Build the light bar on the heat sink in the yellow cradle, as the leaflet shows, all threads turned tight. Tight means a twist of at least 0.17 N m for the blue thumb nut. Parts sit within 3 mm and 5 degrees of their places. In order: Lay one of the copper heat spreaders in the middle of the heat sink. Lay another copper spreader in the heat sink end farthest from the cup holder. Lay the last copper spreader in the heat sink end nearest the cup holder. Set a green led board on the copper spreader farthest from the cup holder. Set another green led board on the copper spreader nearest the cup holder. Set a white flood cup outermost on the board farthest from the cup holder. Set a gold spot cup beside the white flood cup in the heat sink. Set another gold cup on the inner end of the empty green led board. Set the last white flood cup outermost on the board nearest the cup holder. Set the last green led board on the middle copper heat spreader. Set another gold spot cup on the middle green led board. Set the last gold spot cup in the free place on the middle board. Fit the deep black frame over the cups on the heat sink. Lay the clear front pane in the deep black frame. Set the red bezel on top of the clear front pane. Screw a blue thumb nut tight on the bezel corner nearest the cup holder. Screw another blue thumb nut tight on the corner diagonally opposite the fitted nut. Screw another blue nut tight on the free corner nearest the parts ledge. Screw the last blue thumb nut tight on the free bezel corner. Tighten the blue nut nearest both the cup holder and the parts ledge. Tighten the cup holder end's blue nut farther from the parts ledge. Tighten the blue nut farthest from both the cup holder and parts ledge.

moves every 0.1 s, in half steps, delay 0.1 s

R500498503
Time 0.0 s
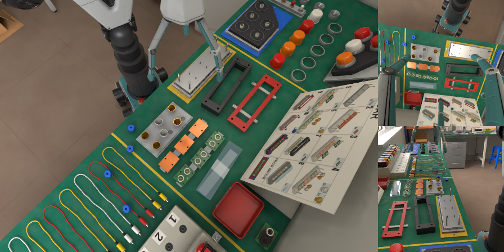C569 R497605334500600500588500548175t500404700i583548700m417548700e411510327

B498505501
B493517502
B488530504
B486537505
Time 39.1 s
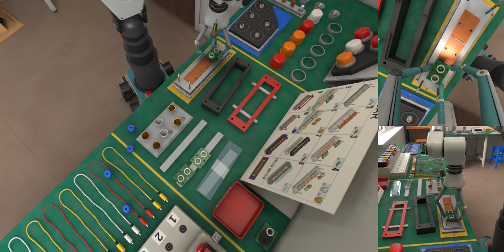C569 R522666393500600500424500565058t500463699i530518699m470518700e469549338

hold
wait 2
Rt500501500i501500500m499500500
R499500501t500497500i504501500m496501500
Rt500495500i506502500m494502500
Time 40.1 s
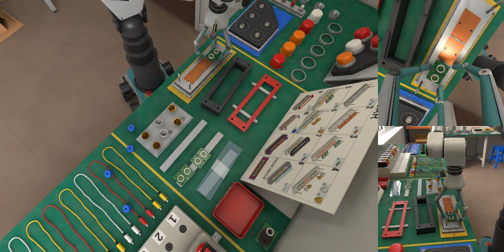C569 R522666393500600500424500565070t500459699i535520699m463521699e469549338

hold
R500480503i500501501m499501501
R500458500t500498500i502502501m498502501
R500426492m499501500
R495410476m501500500
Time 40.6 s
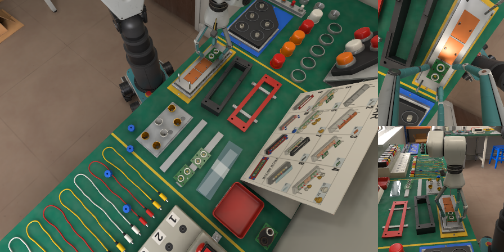C569 R522662393500600500424500565073t500458699i537521700m461522700e467546337

R489424439
R484452401
R479480374
R479492363
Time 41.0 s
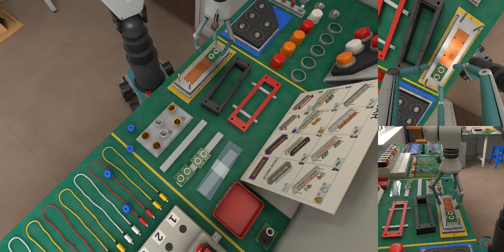C569 R521651382500600500424500565074t500457699i537522700m462522700e456543329

R478496362
R478498362e423514442
R479498363
R479500363
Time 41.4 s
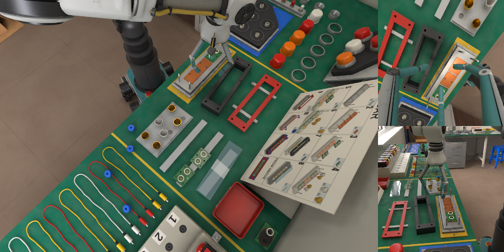C569 R516651355500600501424500565074t500457699i537522700m462522700e442545318

R479498363
R479498363
R481498365
R481498365
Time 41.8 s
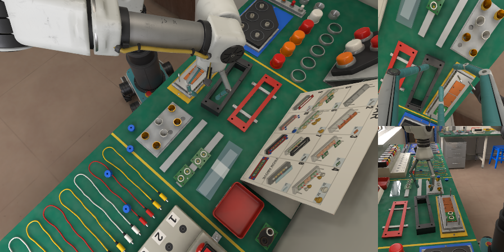C569 R513651332500600501424500565074t500457699i537522700m462522700e431549311

R481502362
R481504362e461530477
R481514365e473532479
R479524369
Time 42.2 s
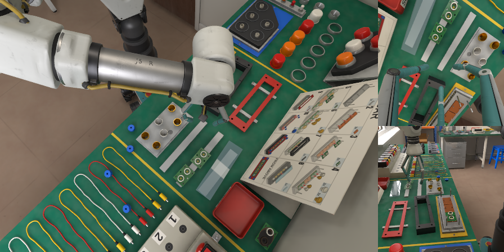C569 R510651311500600501424500565074t500457699i537522700m462522700e424554307

R482544383
R486560403
R492564436
R495558468
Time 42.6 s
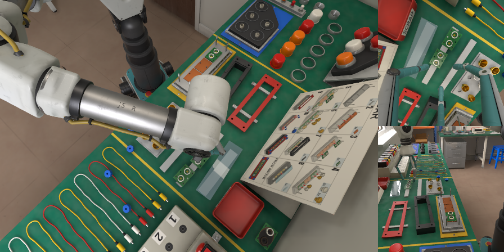C569 R507661290500600501424500565074t500457699i537522700m462522700e422562304

R498538490
R500522500
hold
hold
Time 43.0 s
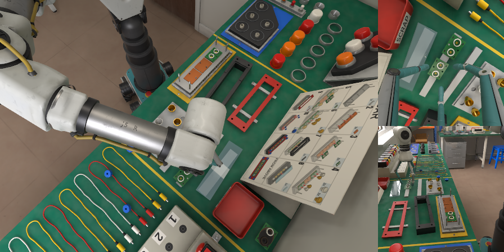C569 R507666288500600500424500565074t500457699i537522700m462522700e423566303

hold
hold
R503508503
R503522503
R501532501
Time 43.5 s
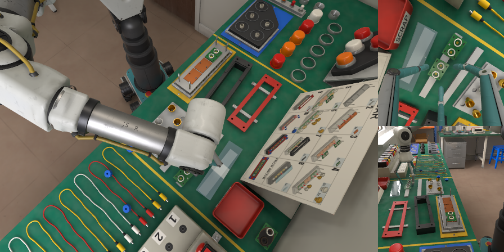C569 R507668289500600500424500565074t500457699i537522700m462522700e423566303

R500534503t500503500i497498500m502498500
R500524503t500505500i495497500m504497500
R500516503t500505500m504497500
Rt500505500i495497500m505498500
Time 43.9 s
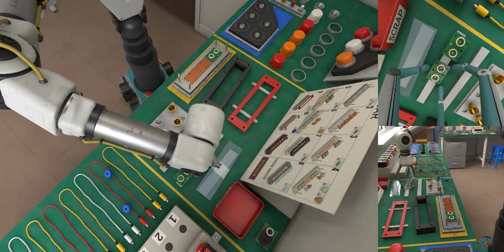C569 R507673288500600500424500565065t500461699i533519700m465520700e424569303

R500502503t500505500i495497500m505498500
Rt500505500i495497500m505497500
Rt500499500i499499500m500499500
Rt500501500i498498499m501498499
hold
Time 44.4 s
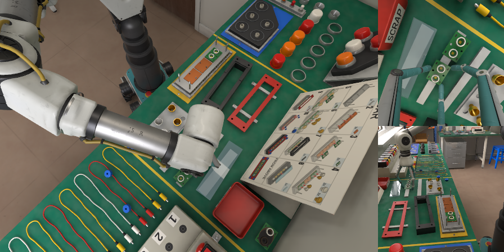C569 R507673288500600500424500565060t500463700i531518700m469519700e424569303

Rt500503499
Ri499499500m501499500
R500488503
R500470503t500502500
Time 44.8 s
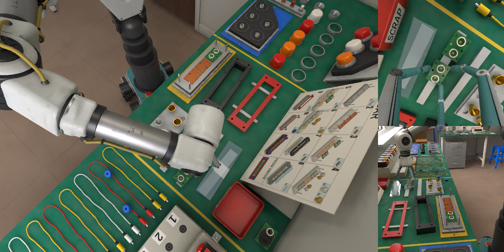C569 R507673289500600500424500565059t500464699i530518700m469518699e424569303

R500442511m501498500
R499414527e486450509
R498402554
R494406584
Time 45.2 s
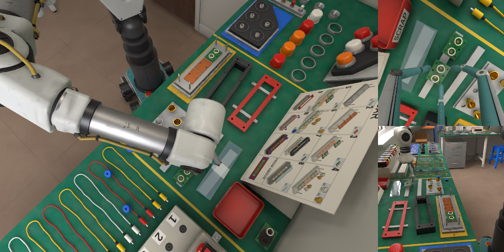C569 R507664291500600500424500565059t500464699i530518700m469518700e422562304

R492428612
R491450627
R490468637
R491482642e509460517
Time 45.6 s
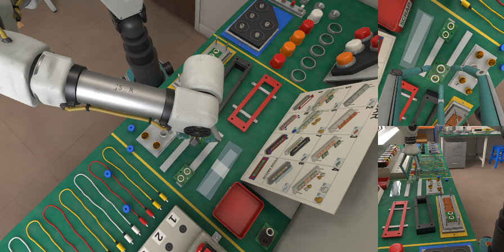C569 R506652308500600499424501565059t500464699i530518700m469518700e420553306

R490492643
R491496644
R491498644
R490498643
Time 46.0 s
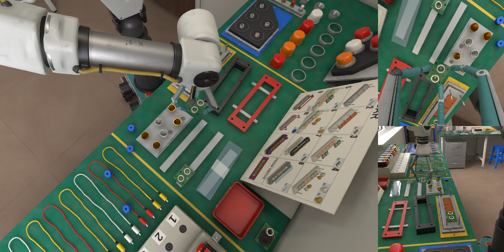C569 R504651332500600499424501565059t500464699i530518700m469518700e424546310

R490500643
R490502643e554474533
R489518632e563482536
R492542609
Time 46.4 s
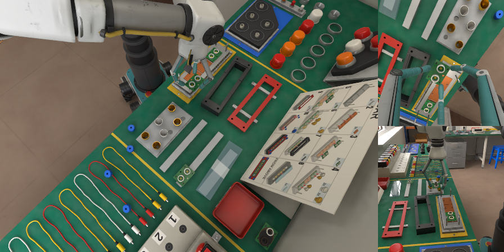C569 R502651359500600499424501565059t500464699i530518700m469518700e434541316

R496562576
R496566541
R500552517
R500532506
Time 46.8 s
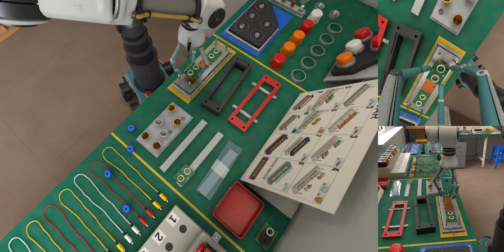C569 R501662368500600500424500565059t500464699i530518700m469518700e443545318

hold
R500504503
hold
hold
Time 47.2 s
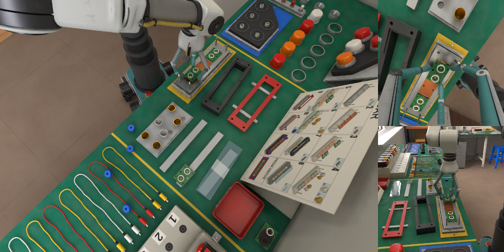C569 R501664368500600500424500565059t500464699i530518700m469518700e443546318

R501504501
R501508501
R500512503
R500512503
hold
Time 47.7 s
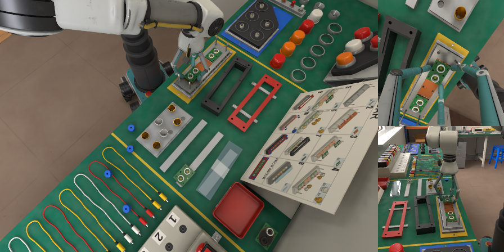C569 R501665368500600500424500565059t500464699i530518700m469518700e444547318

hold
hold
hold
Rt500501500i500499500m500499500
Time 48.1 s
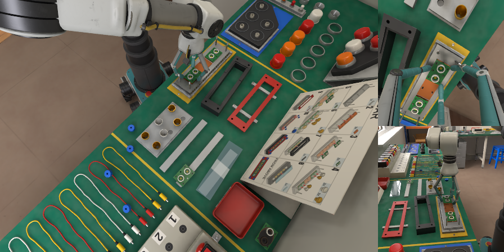C569 R501666368500600500424500565059t500464699i530518700m469518700e444547318

Rt500501500i501500500m500500501
R500500503t500499500m499501500
Rt500498500i502501500m498501500
Rt500497500i502501500m497501500
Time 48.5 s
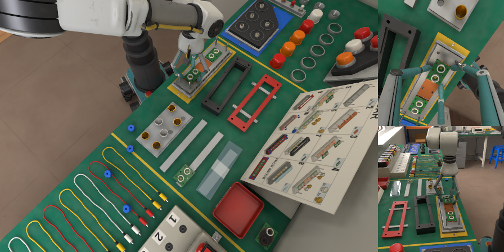C569 R501666368500600500424500565060t500462700i531518700m469518700e444547318

Rt500497500i503502500m496502500
Rt500497500i505503500m495503500
R501500501
Ri504503500m496502500
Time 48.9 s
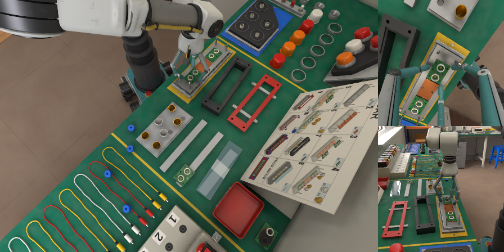C569 R501666368500600500424500565068t500459699i535520699m465521699e444547318

hold
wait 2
R500482503i501500501
R499460501t500503500i499499500m501499500
R496430496t500508500i493495500m507496500
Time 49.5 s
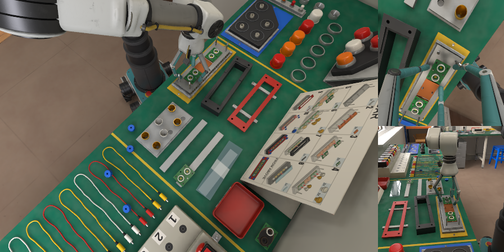C569 R501664368500600500424500565072t500459699i537522700m462521699e443546318

R490412485500498500500t500512500i490494500m510494500
R470424454500486500500t500511500i490494500m510494500
R452448423500474500500t500505500i496497500m504498500e393492461
R436476396500466500500t500503500i495497500m504498500e375510451
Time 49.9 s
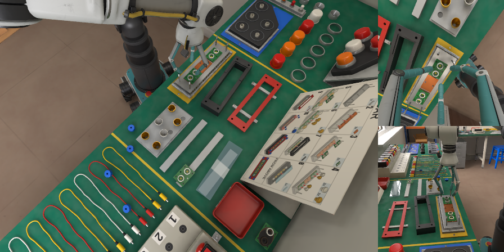C569 R498653364500600500421500562048t500472700i527516700m472516699e431541315

R429490387500464500500i498499500m502499500
R429498384499466501500
R427502385499468501500i499499500m502499500
R429508387499468501500m502499500
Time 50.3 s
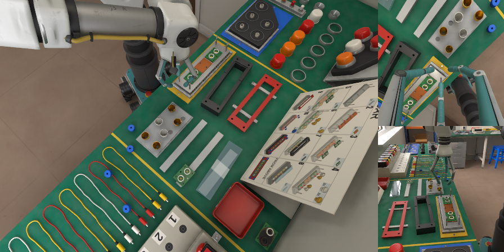C569 R486651344501600500410501544043t500473700i524514700m475515699e409546307

R432516389499466501500e388538481
R438530401499464501500e405538486
R448542413499466501500
R465548441499474501500
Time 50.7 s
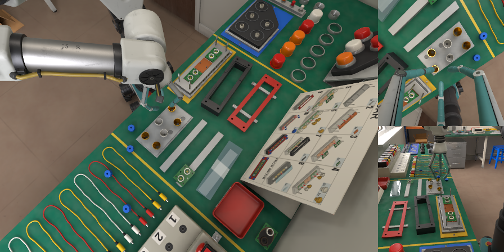C569 R474655324500600501403500523041t500473700i523513700m476514699e392552305

R481548468
R494534489
R499520499
R500508503
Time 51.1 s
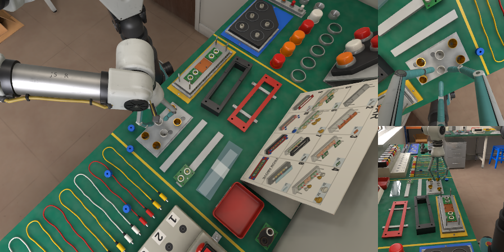C569 R471662319500600500401500517041t500473700i523513700m476514699e391557303

hold
hold
hold
R501510504
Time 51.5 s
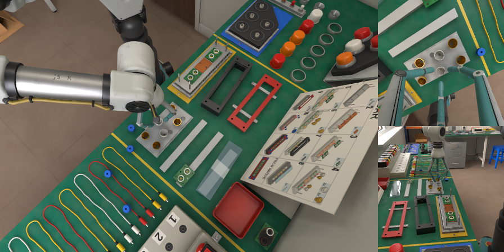C569 R471663320500600500402500517041t500473700i523513700m476514699e391557303

R501522504
R500530503
R501530501t500503500i497499500m502499500
R500524503t500505500i495498500m504498500
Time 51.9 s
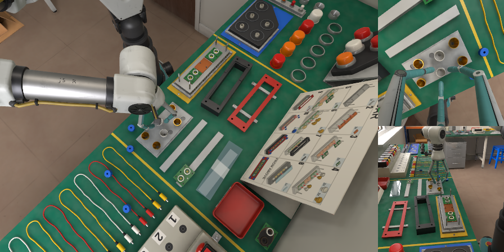C569 R471668320500600500402500517038t500475699i522513700m477513699e392559302

R500516503t500505500m504498500
R500508503t500505500i496497500m504498500
Rt500505500i496497500m504498500
Rt500505500i496497500m504498500
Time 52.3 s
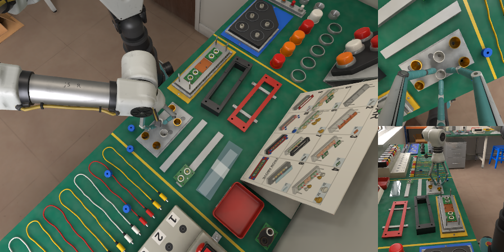C569 R471670320500600500402500517027t500481700i517510700m482511699e392560302

Rt500505500i495498500m504498500
Rt500499500i499500500m504497500
Rt500503499i496498499m502498499
hold
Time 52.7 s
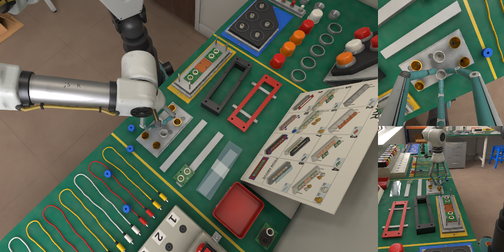C569 R471670320500600500402500517025t500481700i517510700m484509700e392560302

Rm501500499
R501490501m502499499
R501472504
R507444510m503499499e489470509
